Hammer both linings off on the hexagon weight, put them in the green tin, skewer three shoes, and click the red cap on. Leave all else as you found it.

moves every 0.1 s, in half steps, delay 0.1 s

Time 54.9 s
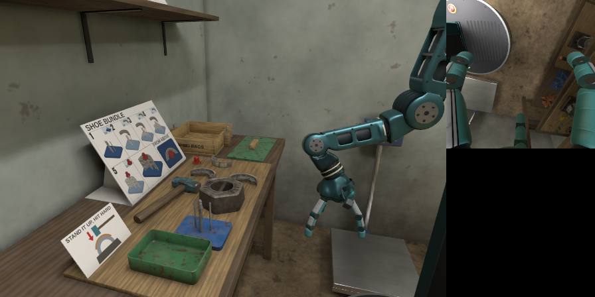C521 R575626429497600500415498552148t500416653i573542653m427542653e622543432

hold
R492500506501494502500
R482498518500486504500
R466496532502476508500
R454492542503466510500
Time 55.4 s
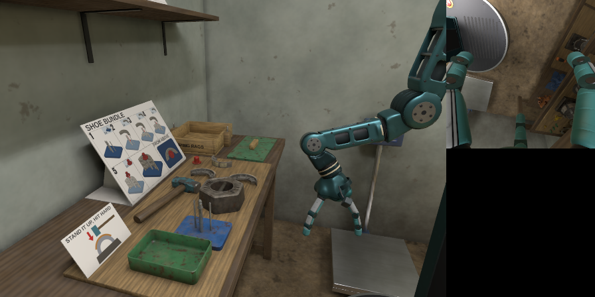C521 R572626431495600499411496546148t500416653i573542653m427542653e621543432

R446488550503458510500
R445482553503456510500
R445476553503456510500
R448472554502456508500
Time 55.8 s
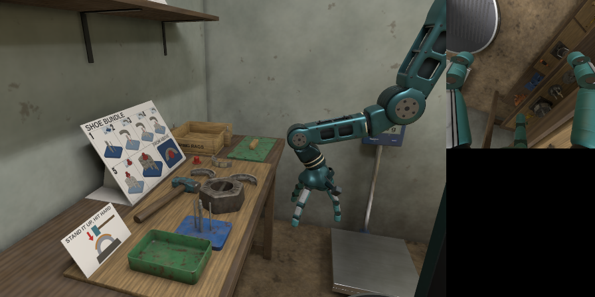C521 R561623442488599498402488517148t500416653i573542653m427542653e612540434

R448466554501456506500
R450460553503456505500
R452454552503456505500
R452448552502456504500
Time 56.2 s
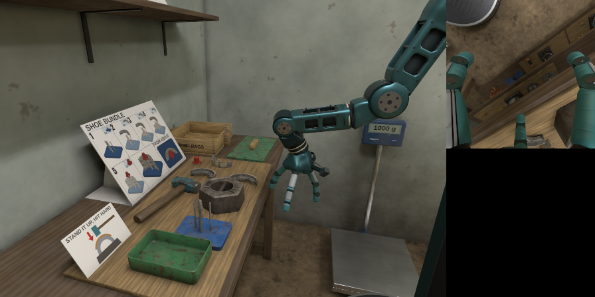C521 R550615453484599494403484485148t500416653i573542653m427542653e604537438

R454444551502456504500
R455438550501456502500
R458434551503456501500
R457428549503456501500
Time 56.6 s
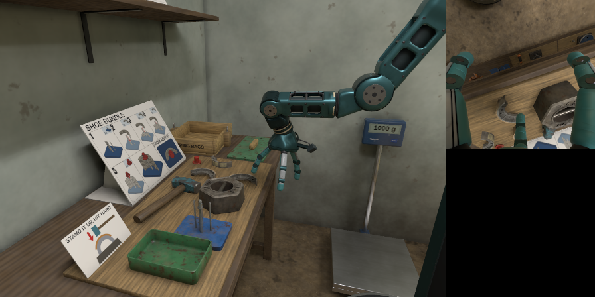C521 R540602465485598489413482454148t500416653i573542653m427542653e597533442

R459426549503456501500
R459424549502456499500
R461424548504456498500
R461422548504456500500
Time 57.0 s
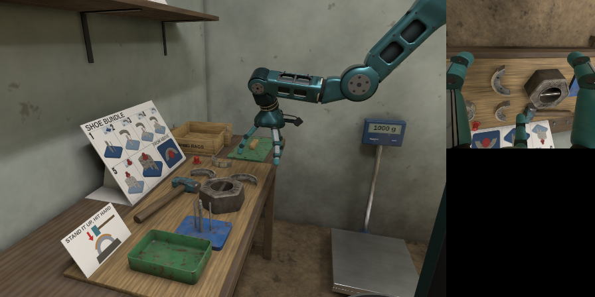C521 R531586475489598486433483428148t500416653i573542653m427542653e589528447

R463422547503456501500
R463420547502456499500
R463422547502456499500
R464424546503456501500
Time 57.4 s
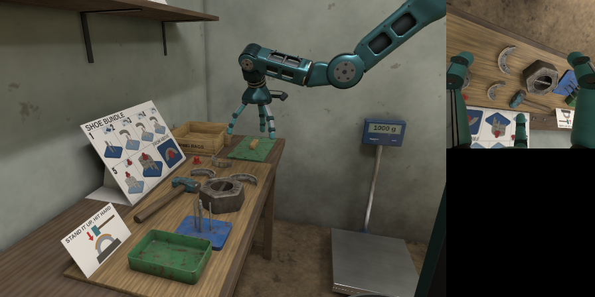C521 R523569485494599485460484410148t500416653i573542653m427542653e581520452

R471436536503464501500
R479450526503474501500
R488470517502484499500
hold
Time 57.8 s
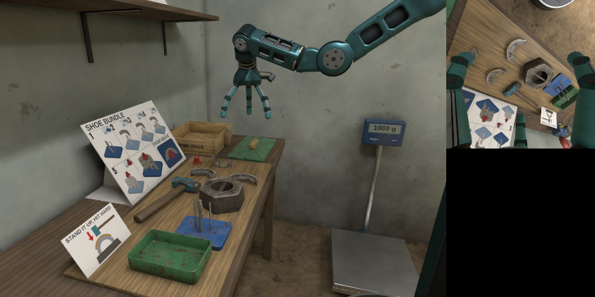C521 R518557493498599486483486403148t500416653i573542653m427542653e576512457

hold
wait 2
Rt500503499i497498499m503498499
Rt500512503
Rt500531507i496498500m504498500
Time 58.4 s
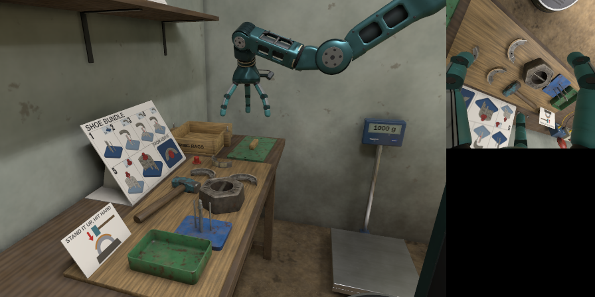C521 R518556493498599486484486402148t500417652i572541653m428541653e575511458

Rt500531506i495497500m505497500
Rt500531503
Rt500522499
Rt500517498
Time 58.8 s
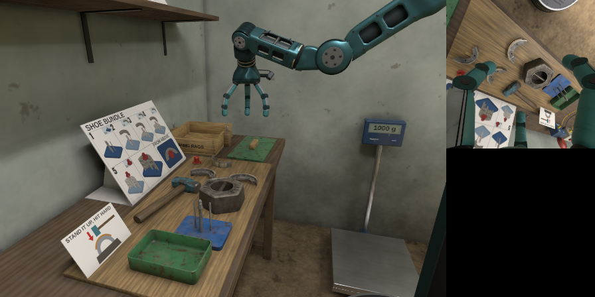C521 R518556493498599486484486402116t500452659i565538652m435538652e575511457

Rt500511497
Rt500509496
Rt500509495
Rt500506497
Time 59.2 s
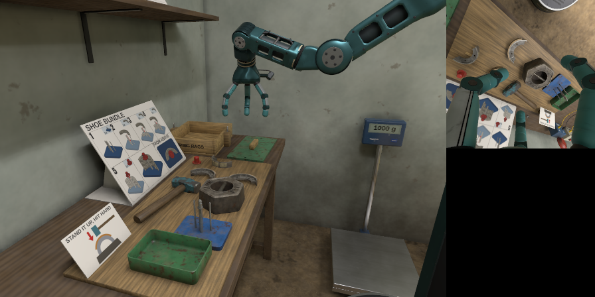C521 R518556493498599486484486402102t500471656i565537652m435537652e575511457

hold
hold
R500506500
R500516500e502518499
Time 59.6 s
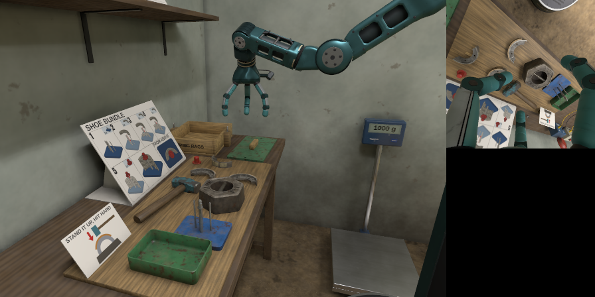C521 R518557493498599486484486402099t500476653i565537652m435537652e575511457

R500528500e500532500
R500538500e500542500
R498546501e502544499
R500556500e504548498
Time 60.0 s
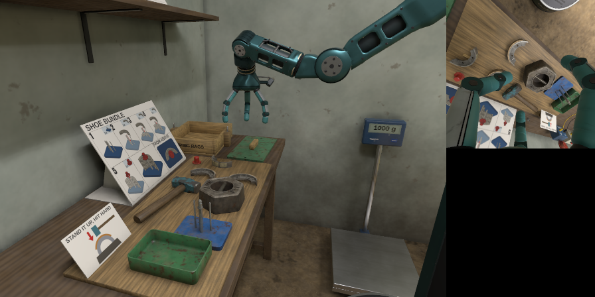C521 R518563493498599486484486402099t500477653i565537652m435537652e575517457

R500554500e504546498
R500546500e502544499
R500542500e502544499
R500542500e502544499
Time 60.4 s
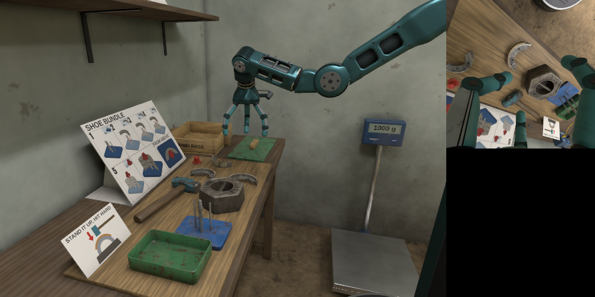C521 R518575493498599486484486402099t500477653i565537652m435537652e575527457

R500542500e502544499
R500542500e502544499
R500540500e500544500
R500542500e500546500
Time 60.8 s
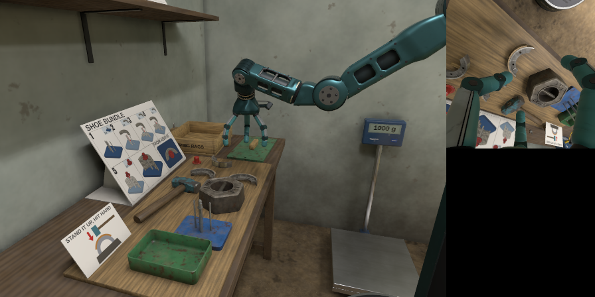C521 R518584493498599486484486402099t500477653i565537652m435537652e575536457

R500546500e502546499
R500544500e502544499
R499544498e502544499
R499542498e500544500
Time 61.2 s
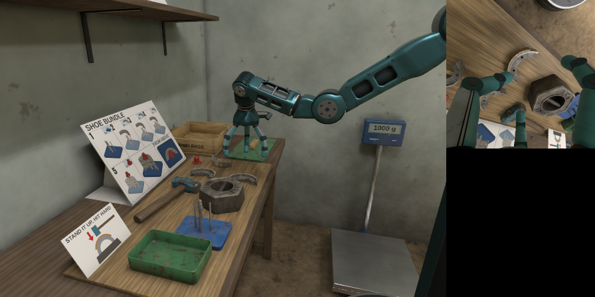C521 R518593493498599486484486402099t500477653i565537652m435537652e575546457

R500544500e502546499
R500538500e500544500
R500530500e498542501
R500518500e500528500
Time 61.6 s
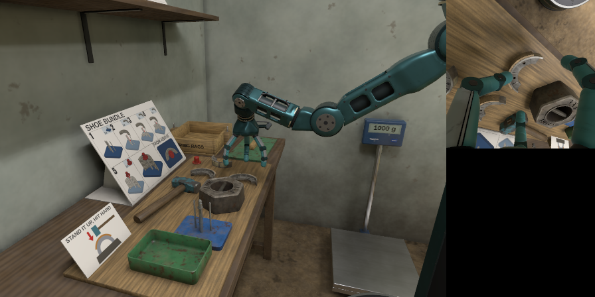C521 R518601493498599486484486402099t500477653i565537652m435537652e575555457

hold
hold
hold
hold
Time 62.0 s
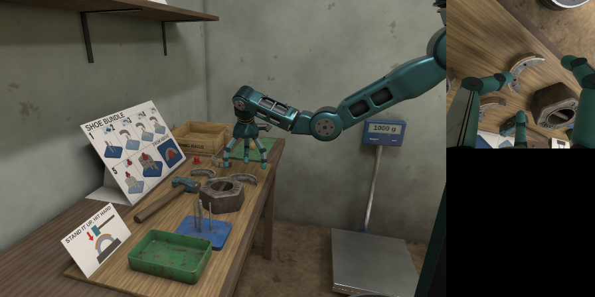C521 R518603493498599486484486402099t500477653i565537652m435537652e575559457

R497520508500502500500
R494538514500504500500
R494548514
R495550509501502502500
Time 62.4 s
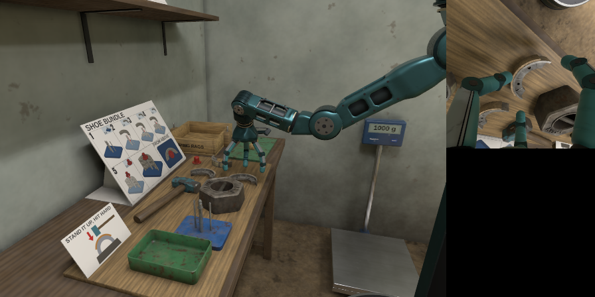C521 R517608495498599486482486403099t500477653i565537652m435537652e575558458

R497544504501502502500
R498534501
R500518500
R500508500
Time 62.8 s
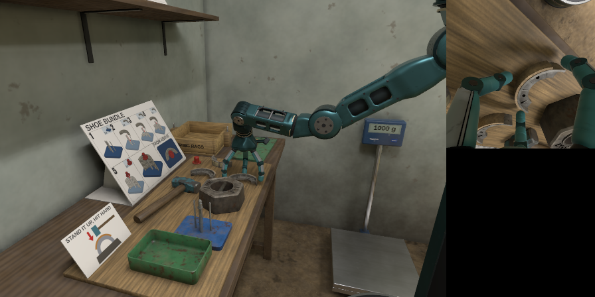C521 R516617496497599486482486403099t500477653i565537652m435537652e575558459

hold
hold
Rt500512499i491495500m509495500
Rt500516498i481489502m519489502
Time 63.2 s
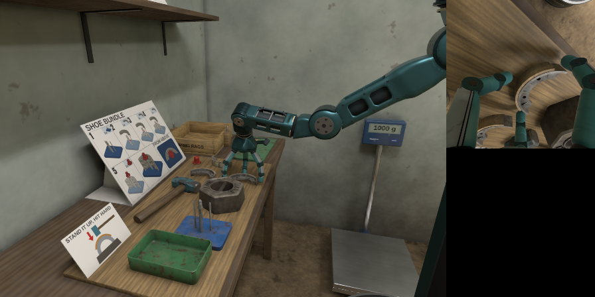C521 R516617496497599486482486403098t500477653i564537652m436537652e575558459

Rt500516498i481489502m519489502
Ri481489500m518490500
Rt500508498i480488500m520488500
Rt500510496i480488499
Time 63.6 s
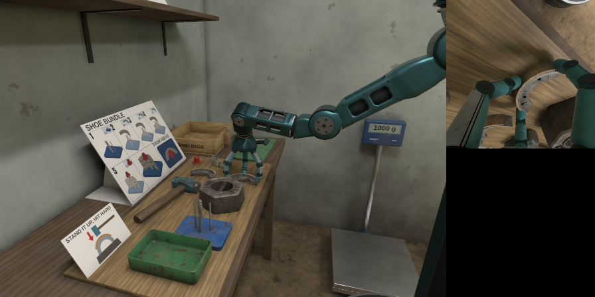C521 R516617496497599486482486403072t500492652i554531653m445532653e575558459

Rt500513494
Rt500515492
Rt500515491
Rt500516489
hold
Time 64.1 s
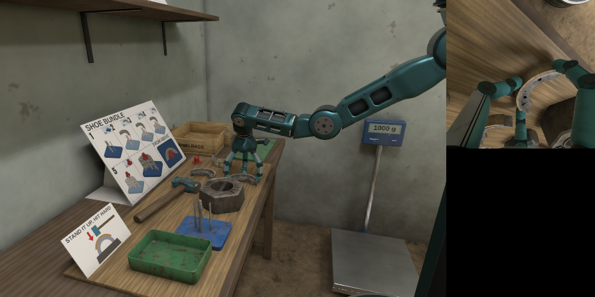C521 R516617496497599486482486403071t500494652i554531653m445532653e575558459

hold
R499470498
R498442496504498500500
R491436491516494506500
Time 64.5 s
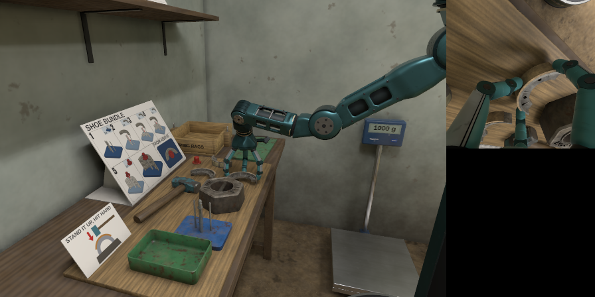C521 R516613496497599487482486403071t500495651i554531653m445532653e575558459

R487448482527488509500
R484456476534486510500
R484462476534486510500
R486466476534486510500
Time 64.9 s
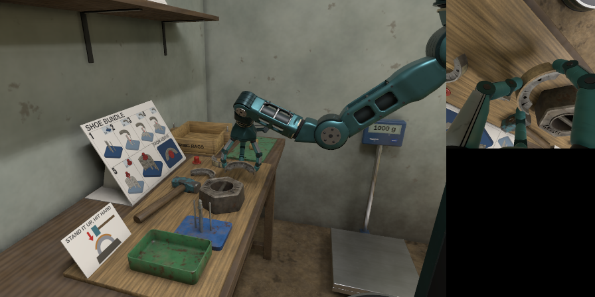C521 R513602492491599507490506401071t500495651i554531653m445532653e577563452

R486470476534486510500
R487474473534484510500
R485476469534484510500
R486478467534484510500
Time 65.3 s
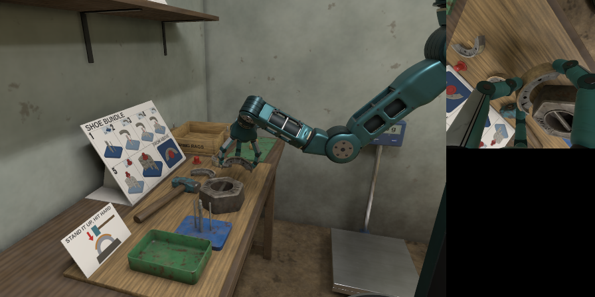C521 R510596488481594529500530405071t500495651i554531653m445532653e581570442

R486482467534484510500
R488486466534484510500
R488486466536484510500
R489488463534484510500
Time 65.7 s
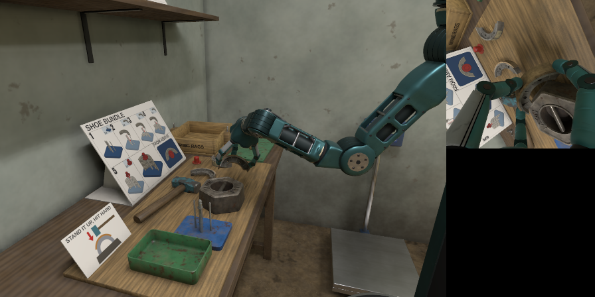C521 R507592482471584547507550414071t500495651i554531653m445532653e587575434

R489488463534484510500
R489490463534482510500
R490490465533482509500
R490492465533482509500
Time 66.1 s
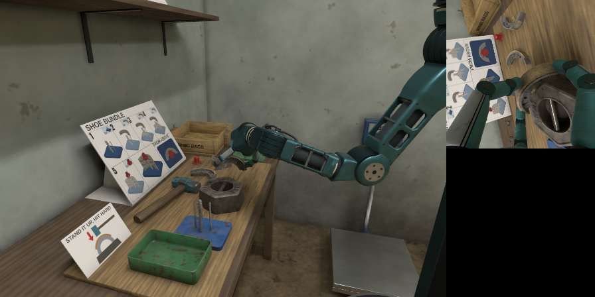C521 R504589473458565563513573433071t500494651i554531653m445532653e594580429

R489494463534482510500
R489496463534482510500
R489498463534482510500
R490502465531482509500
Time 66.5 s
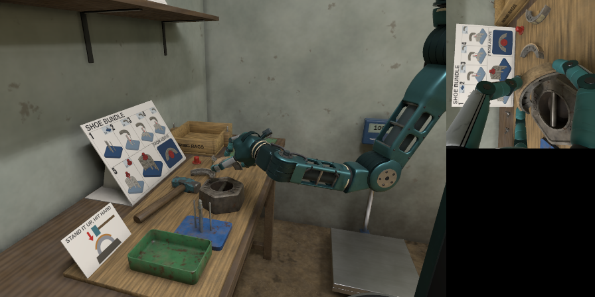C521 R501587466445545571514588456071t500495650i554531653m445532653e600583426

R490506465531482509500
R492514464532480511500
R492518464531480509500
R492518470524484508500
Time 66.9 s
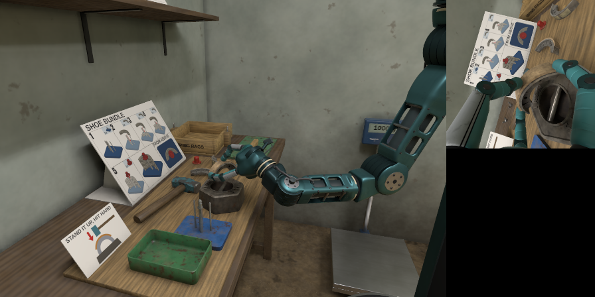C521 R499588458433523570512597479071t500495650i554531653m445532653e604585425

R495514480516488506500
R497508490508494503500
hold
hold
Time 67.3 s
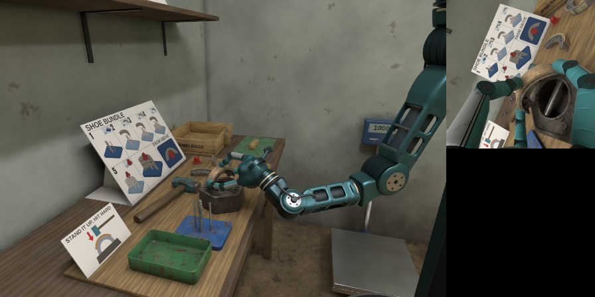C521 R497591454427514567510599490071t500495650i554531653m445532653e605585425

hold
R500510500497498493500
R501520502492498488500
R501522502493498490500
R500516500
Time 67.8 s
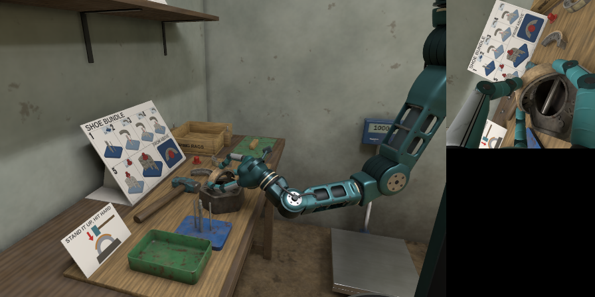C521 R497593454427519566514598488071t500495650i554531653m445532653e606586425

R500510500
hold
hold
Rt500489498i509505500m491505500
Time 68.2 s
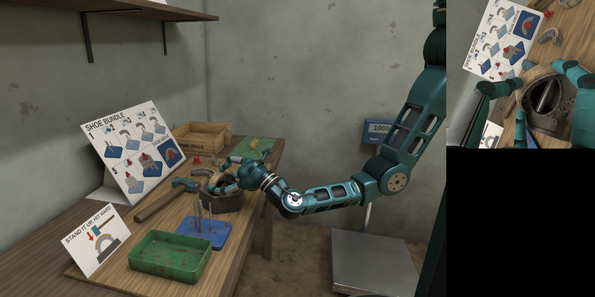C521 R498595454427521566516598487071t500494651i554531653m445532653e606586425

Ri511506499m489506499
Rt500489497i512507498m487508498
Rt500483501i510506499m489506498
Rt500488503i505503499m496502499
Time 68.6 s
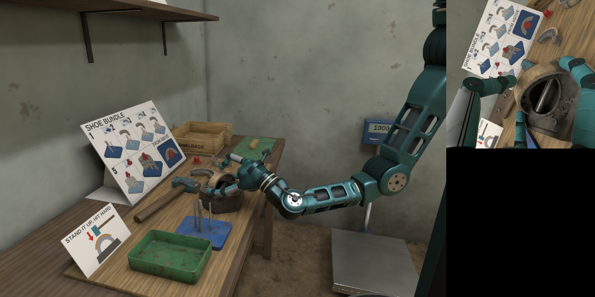C521 R498596454427521566516598487095t500483648i564537652m434538653e606586425

Rt500493504i501500500m501500500
Rm503498501
hold
hold
hold
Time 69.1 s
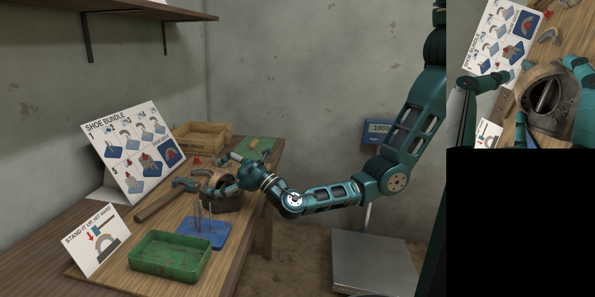C521 R498595454427521566516598487104t500473652i567539652m434538653e606586425

R515488486m500500499
R531472472
R537452467
R534434470t500500501
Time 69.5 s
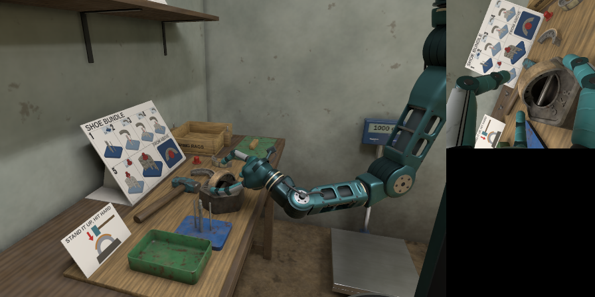C521 R502591451427521565516598487104t500473652i567539652m434538652e609587424

R530428475500502500500
R523434478
R514458487
hold
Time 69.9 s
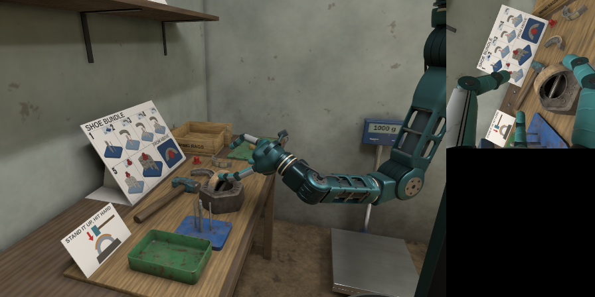C521 R507577445428521566516598486104t500473653i567539652m434538652e615588424

hold
hold
R496492506493502512500t500481499i495497500m506497500
R494484512486502527500i490494500m510494500
